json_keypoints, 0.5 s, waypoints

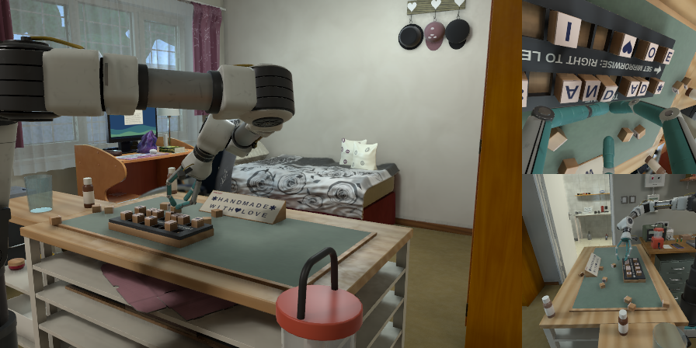R 573 13 89, 13 62 -78, 30 72 62, 26, tips 0 -6 199, 6 3 200, -39 22 201. Base. Camera -362 -863 398, 84 52 -17, 53 -85 0
{"arm": {"points": [557.6, -60.9, 182.4, 566.3, -3.6, 74.8, 580.3, 29.7, 103.6], "thumb": [0.0, -6.5, 199.4], "index": [6.0, 3.4, 199.9], "middle": [-39.3, 22.1, 201.2]}, "base": [0.0, 0.0, 0.000]}

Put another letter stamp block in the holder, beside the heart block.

{"arm": {"points": [647.2, -34.3, 201.8, 679.7, -35.6, 84.0, 663.7, 7.1, 88.0], "thumb": [0.0, -6.9, 199.4], "index": [6.0, 3.1, 199.8], "middle": [-38.8, 21.6, 200.6]}}
